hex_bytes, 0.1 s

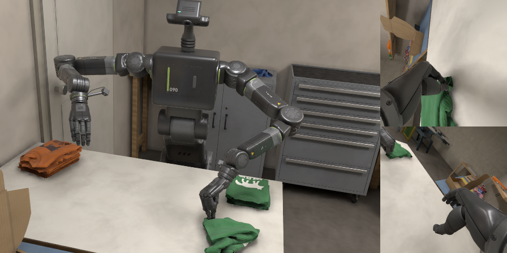R -354 607 1321, 5 98 -17, 29 -17 -94, 69, tips 15 5 124, 21 89 125, 4 89 125, -13 90 122, -27 91 108. L 130 796 1151, 13 93 -35, 94 0 33, 0, tips 14 -41 126, 16 -53 126, 6 -45 63, -10 -43 56, -22 -41 51. Base. Camera 1590, 3 37 93, 100 -7 0

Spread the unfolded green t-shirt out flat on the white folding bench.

8007FB7FE8008008004788008008008008008008008008008008008008008008008027C57768208307F4FEB800800800800800800800800800800800800800800800800800800
